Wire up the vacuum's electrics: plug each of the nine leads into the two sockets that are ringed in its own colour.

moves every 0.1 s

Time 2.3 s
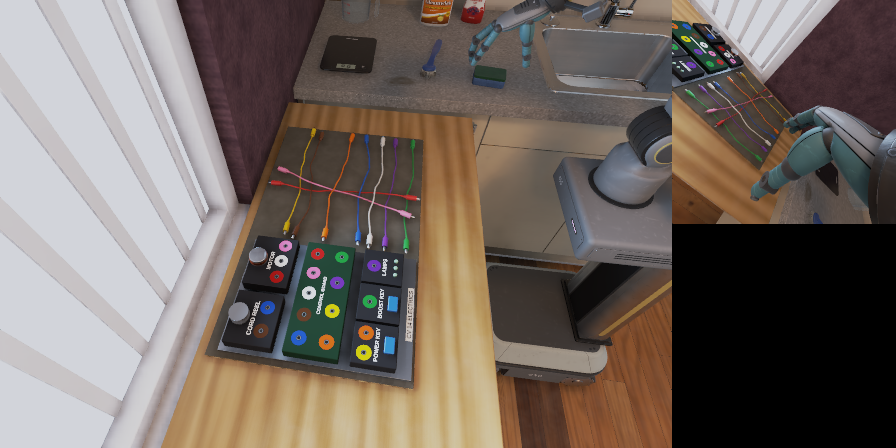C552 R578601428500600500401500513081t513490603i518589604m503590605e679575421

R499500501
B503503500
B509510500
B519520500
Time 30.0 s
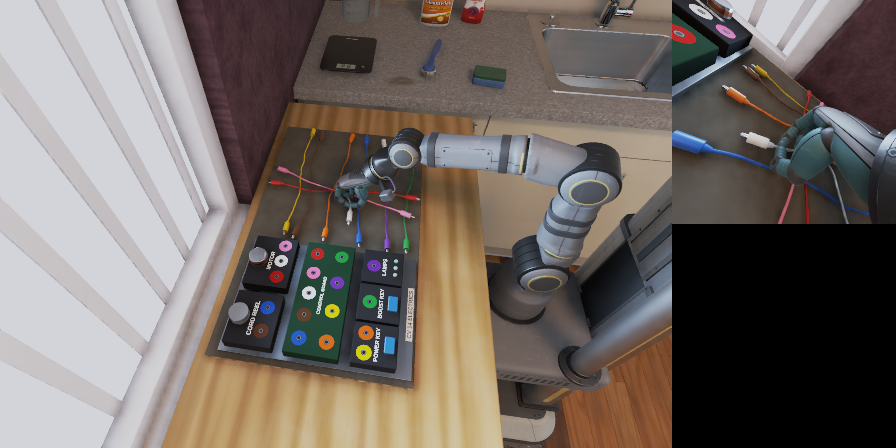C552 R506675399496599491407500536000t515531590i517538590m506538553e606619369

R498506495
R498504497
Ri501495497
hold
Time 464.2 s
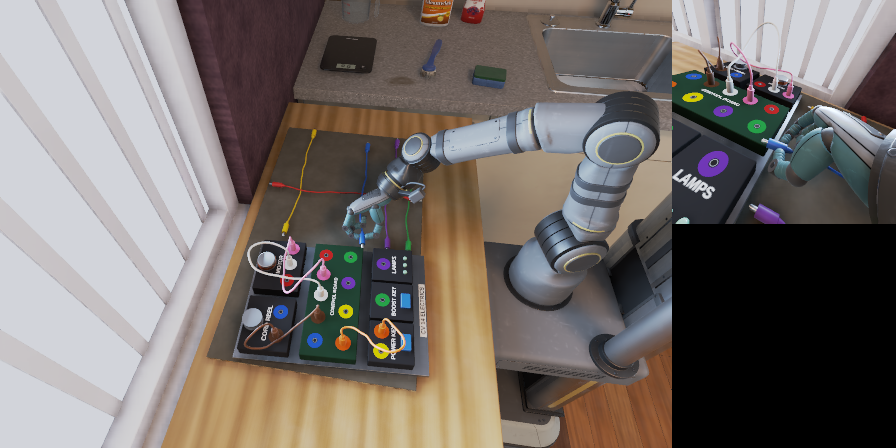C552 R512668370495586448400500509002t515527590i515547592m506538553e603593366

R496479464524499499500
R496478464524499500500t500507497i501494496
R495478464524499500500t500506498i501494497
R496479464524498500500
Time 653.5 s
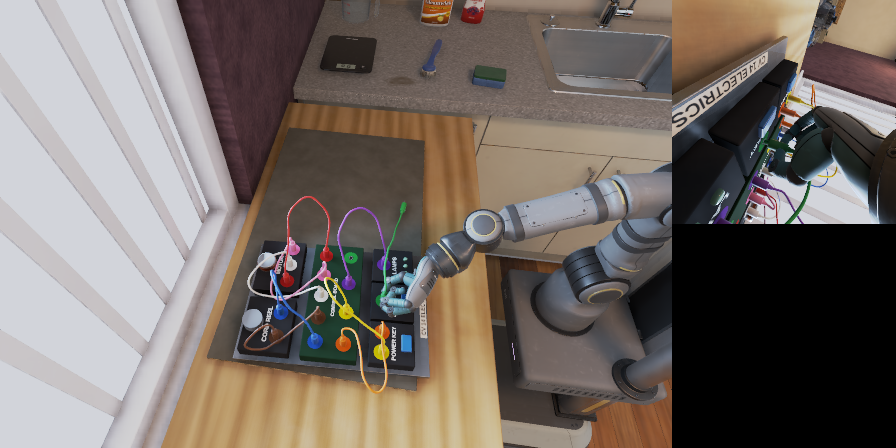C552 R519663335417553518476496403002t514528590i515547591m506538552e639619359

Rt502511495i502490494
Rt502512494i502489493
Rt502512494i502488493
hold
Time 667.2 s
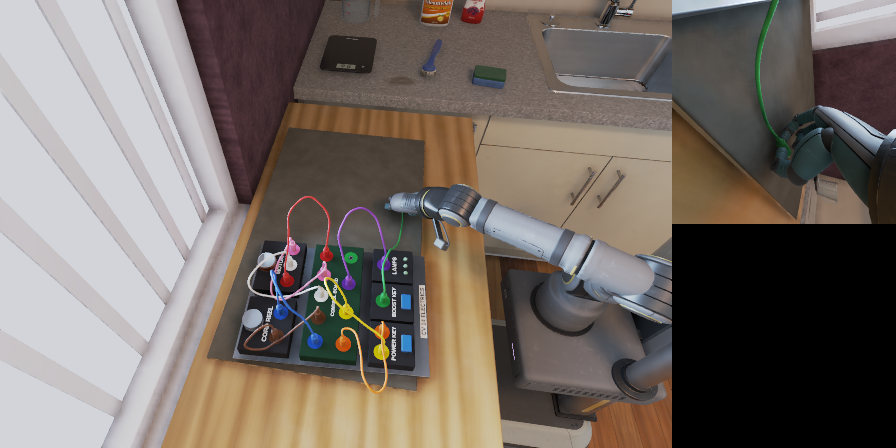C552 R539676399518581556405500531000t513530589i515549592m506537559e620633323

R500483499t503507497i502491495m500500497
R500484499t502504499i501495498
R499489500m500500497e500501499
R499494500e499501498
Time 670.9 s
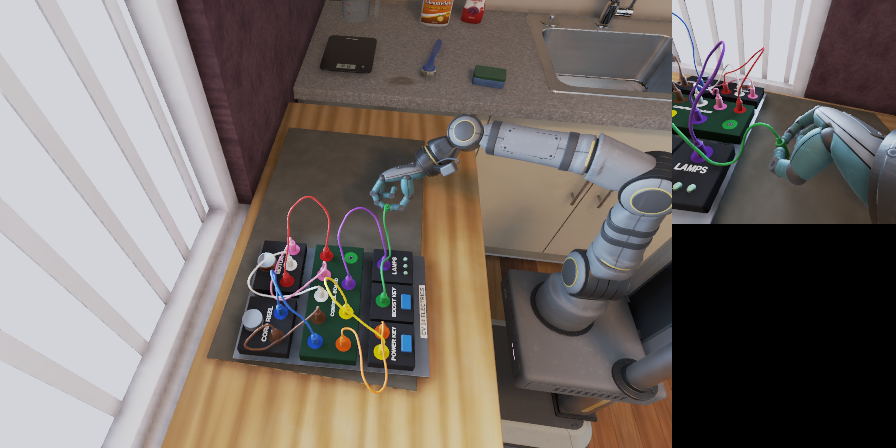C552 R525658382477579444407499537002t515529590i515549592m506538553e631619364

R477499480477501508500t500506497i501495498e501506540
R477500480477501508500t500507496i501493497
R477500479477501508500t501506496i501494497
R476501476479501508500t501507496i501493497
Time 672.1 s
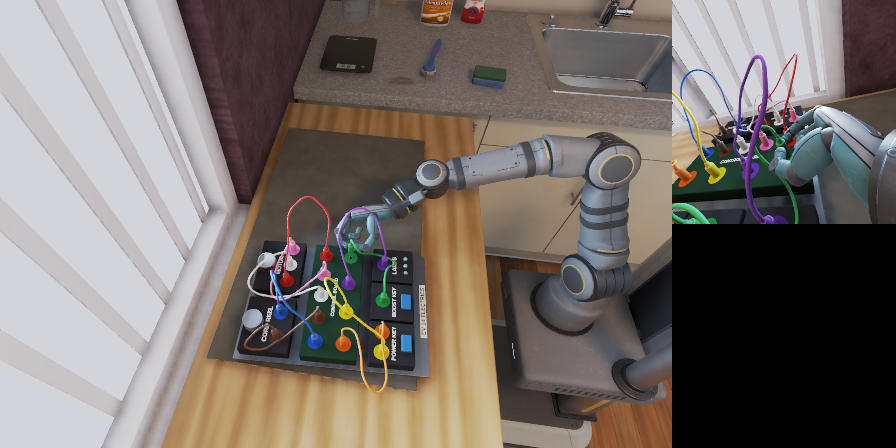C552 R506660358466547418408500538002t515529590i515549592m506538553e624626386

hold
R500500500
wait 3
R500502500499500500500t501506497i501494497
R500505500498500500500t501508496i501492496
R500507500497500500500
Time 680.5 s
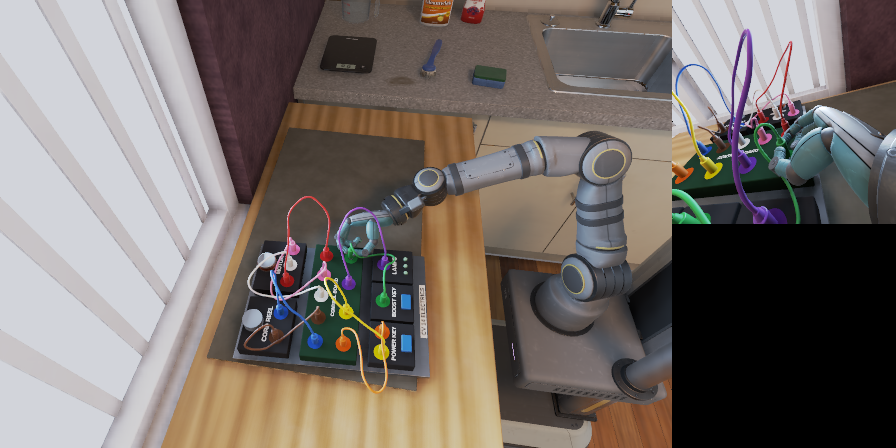C552 R506664358466544417408500538000t515530590i515548592m505535563e623629390

Rm500498505
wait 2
Rm500497504
Rm500497504
Rm500498504
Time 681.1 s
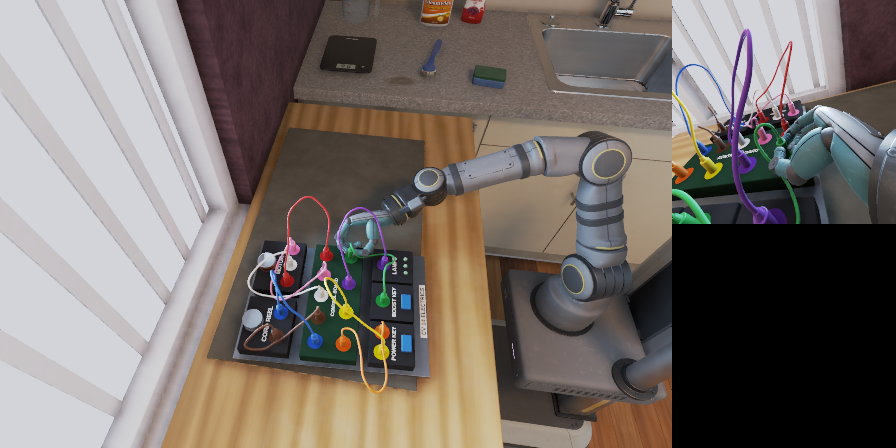C552 R506664358466544417408500538000t515530590i515548592m505530572e623629390

Rm500499505
Rm500499506
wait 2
Ri504484489m499500506
Ri503487492m499501507
Rm499502507
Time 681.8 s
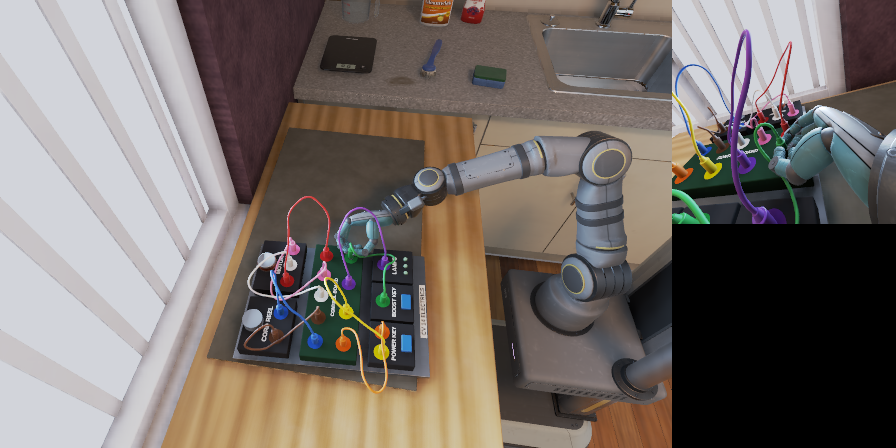C552 R506664358466544417408500538000t516530591i515549593m504528578e623629390

Rm500503508
Rm500504508
Ri503488493m500505509
hold
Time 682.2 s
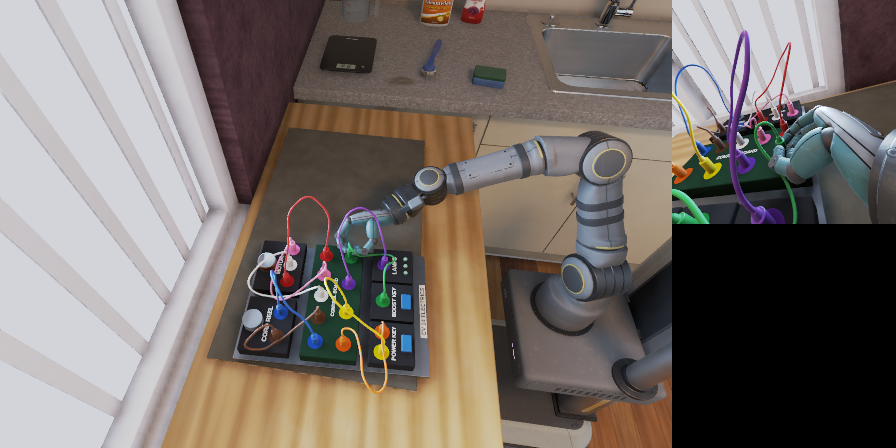C552 R506664358466544417408500538000t516531591i515550593m504528581e623629390

R500501498
R501500497
R501501497
R501502497
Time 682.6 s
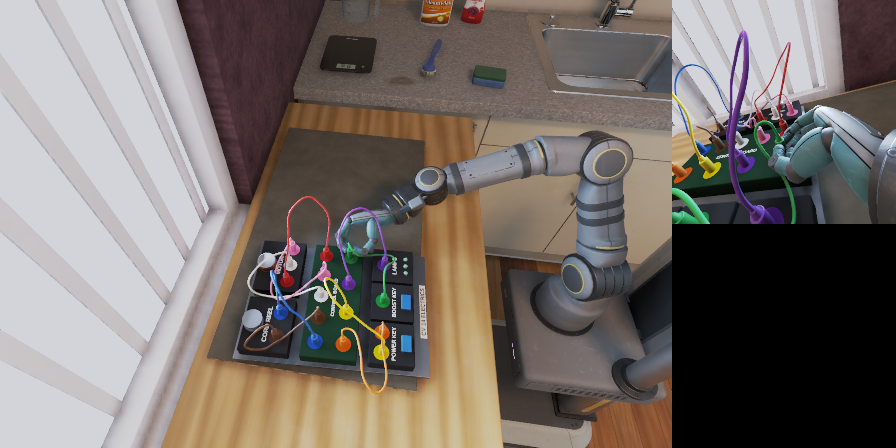C552 R506664358466544417408500538000t517532591i515550594m504529584e624629390

R501504497
R501505497
R501506496
R501506496
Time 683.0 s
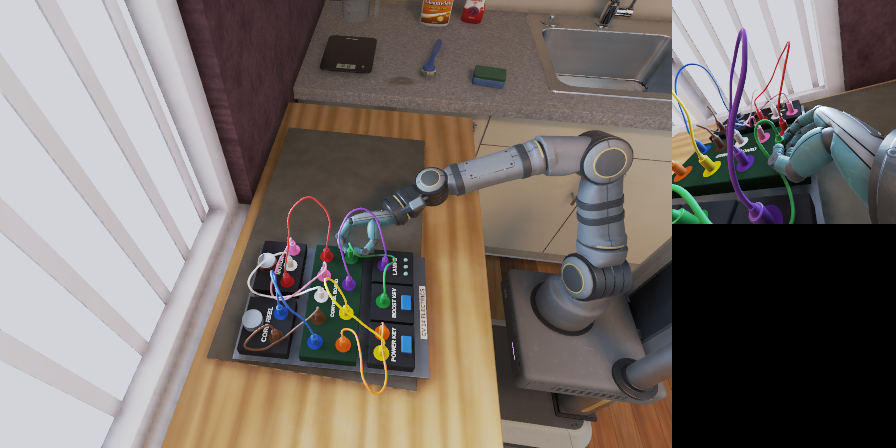C552 R507665358466544417408500538000t518532591i515551594m504530584e624629391

R500507497
R500507497
R500508497
R499507497
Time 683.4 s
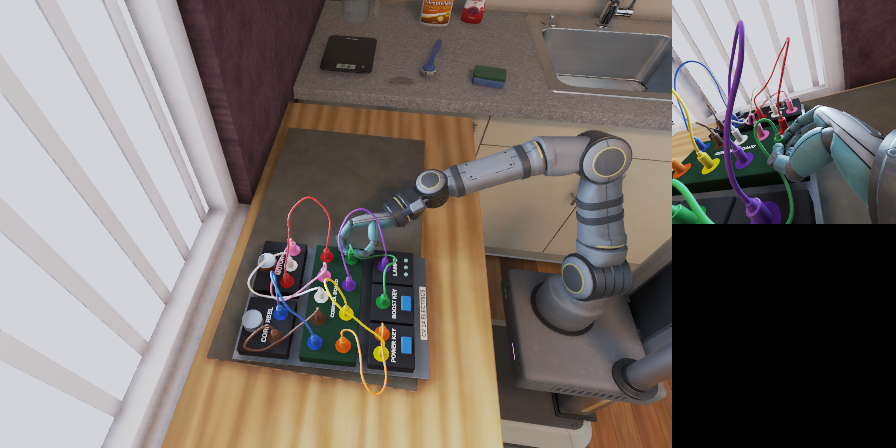C552 R507666358466544417408500538000t519533591i515551594m504530585e624629392

R499507498
R499508498
R499509498m500502503
Ri502488494
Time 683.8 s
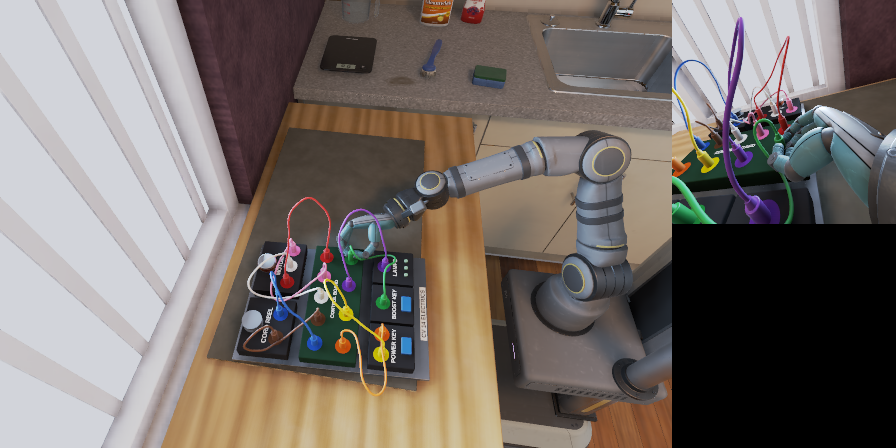C552 R507666358465544417408499538000t519533591i515551594m504531585e624630392

hold
hold
hold
Rm500501502
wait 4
R499508501
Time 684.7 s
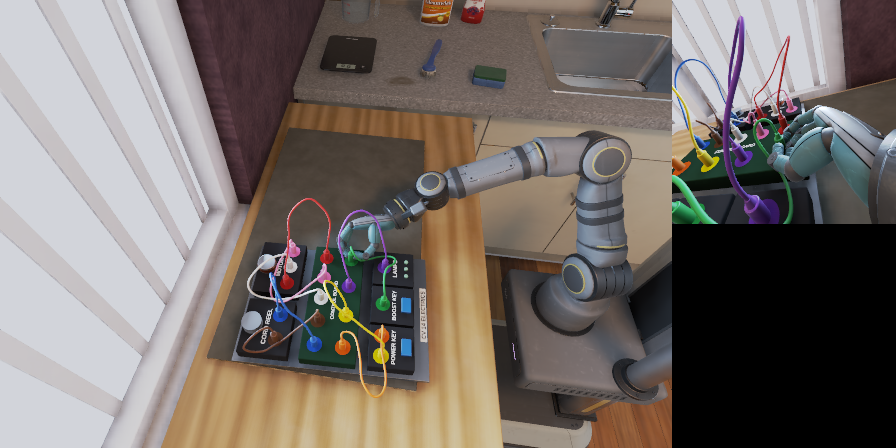C552 R507666357466544417408499538000t519533591i516551594m504531585e623630392

hold
hold
hold
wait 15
R500504504t495496499i499499497m501503484
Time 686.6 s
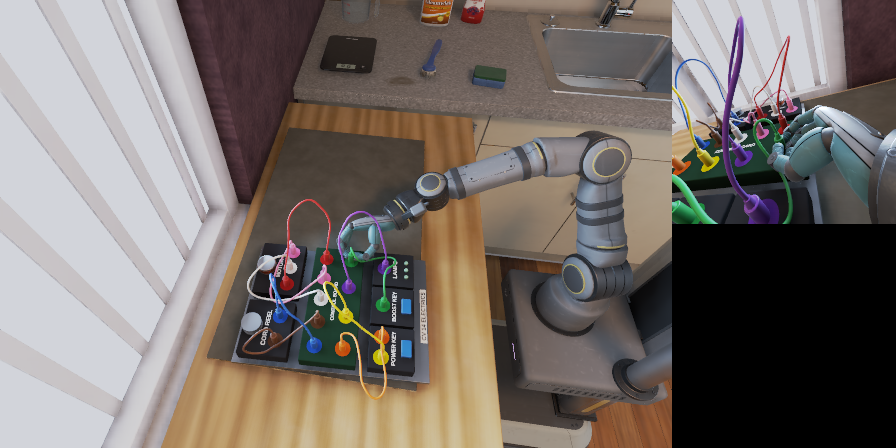C552 R507666356466544417407499538000t519533591i516551594m504531585e623630392

R500500505t494489500i498505497m501510473
R500499505t493487500i498505497m501511474
R501497503t495487500m501508487
R502497504m500501498
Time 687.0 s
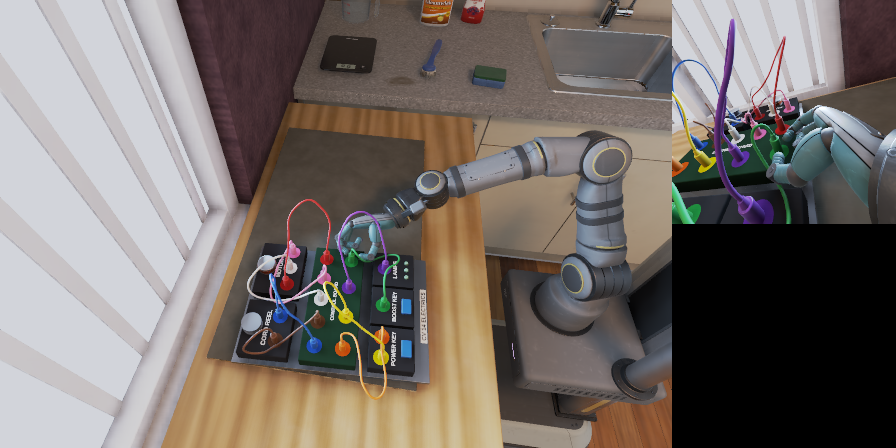C552 R507666358466544417408500538015t513521590i514556591m505541558e624629391

R503497509i500500501m500497503
R505495515t500498500
R507494518t501501500
R507494517t502504500
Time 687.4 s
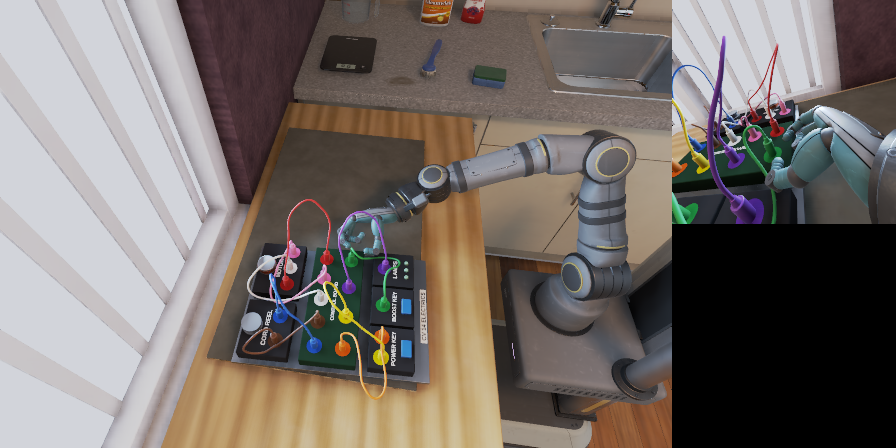C552 R509665361466544417408501538017t512517590i514556592m505538560e626629391

R505495514t502505501m500499501
R503497509
Rt501503500
Rm500499501
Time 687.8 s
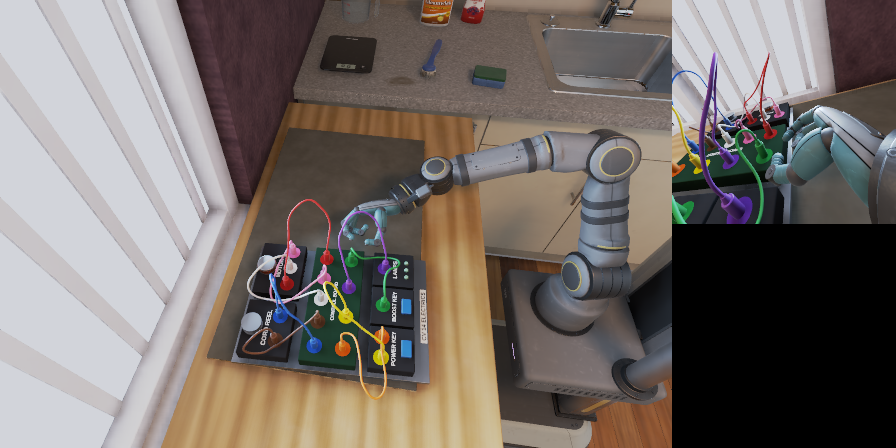C552 R511664365466544417408501538012t514522591i514556592m505537561e627628391

hold
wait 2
R502498507
R505495514
R509491524
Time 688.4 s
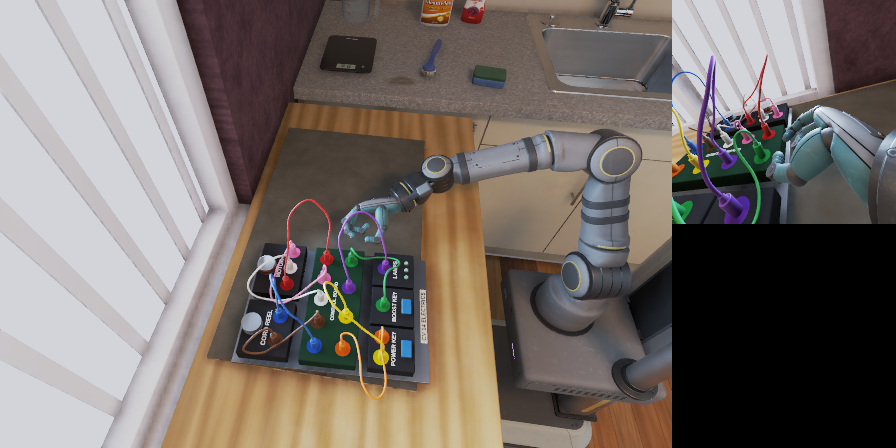C552 R511663367466544417408501538010t514523590i514556592m505536562e628628391

R512488531
R514483535
R514479537
R514472537
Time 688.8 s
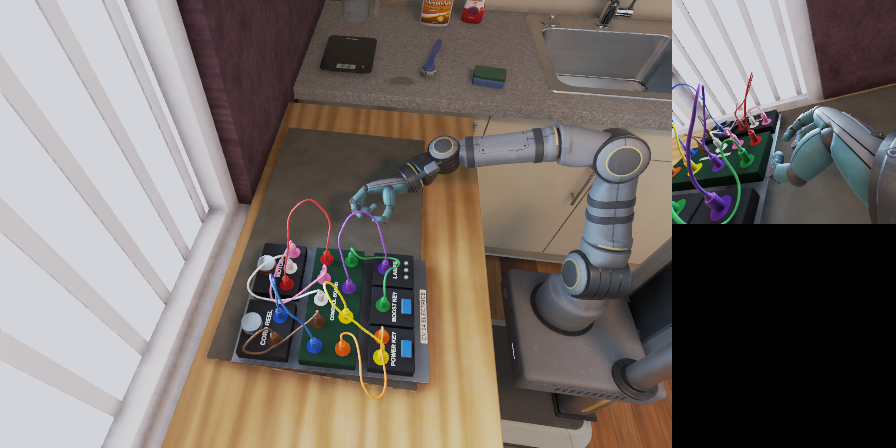C552 R515658377466544417408500538010t514523590i514556592m505536562e631627390

R515466537
R515462537
R514462535
R511467530
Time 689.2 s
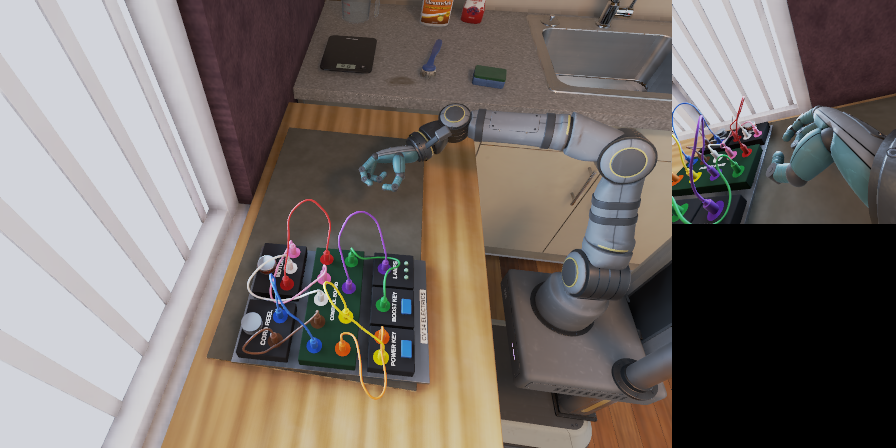C552 R520647389466544417408500538010t514523590i514556592m505536562e633626389

R509475522
R505485513
hold
hold
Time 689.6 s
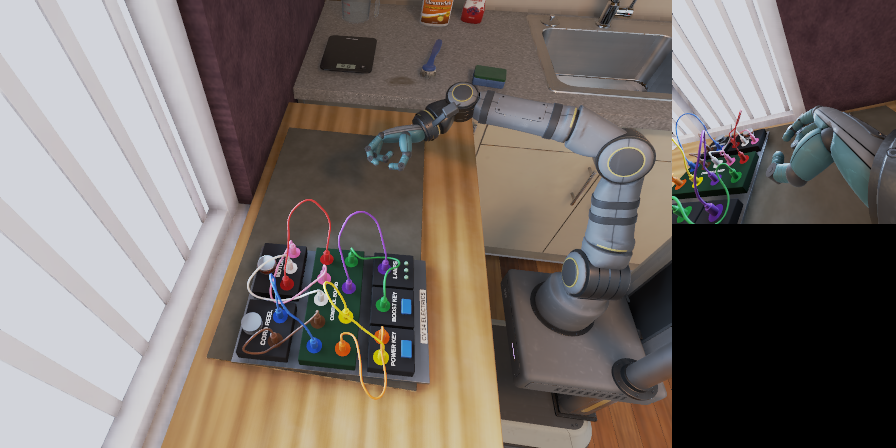C552 R523640395466544417408501538010t514523590i514556592m505536562e633626389

hold
hold
hold
hold
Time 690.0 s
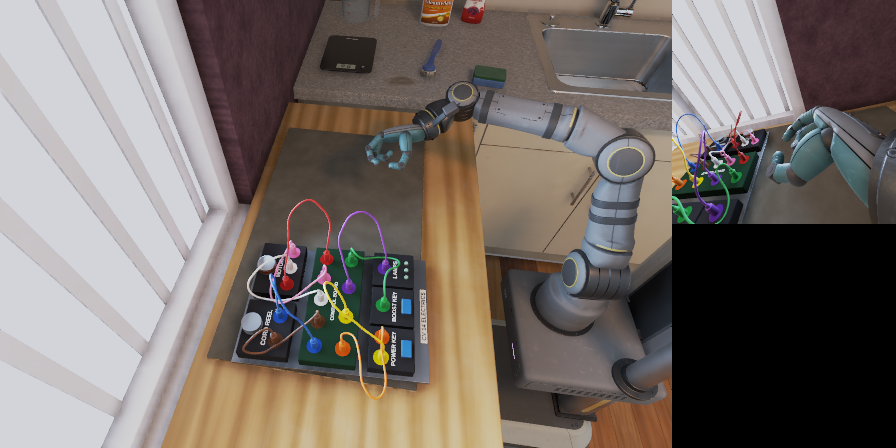C552 R523640395466544417408501538010t514523590i514556592m505536562e633626389

hold
R499500500
hold
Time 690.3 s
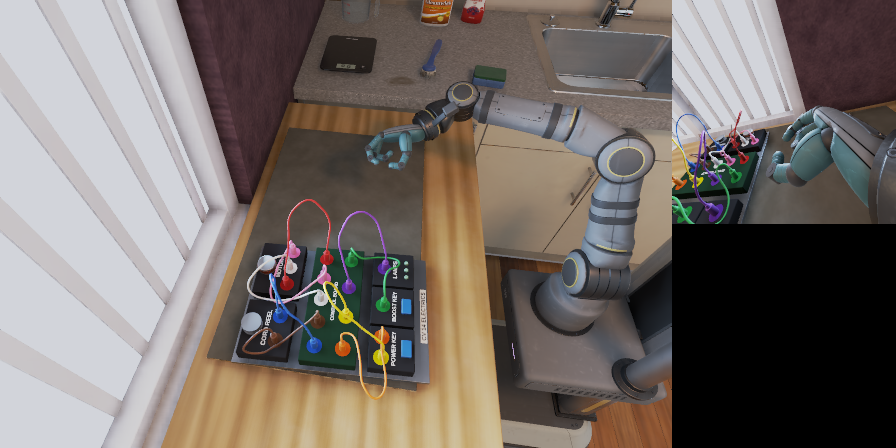C552 R523640395466544417408501538010t514523590i514556592m505536562e633626389

hold
hold
hold
hold
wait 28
done
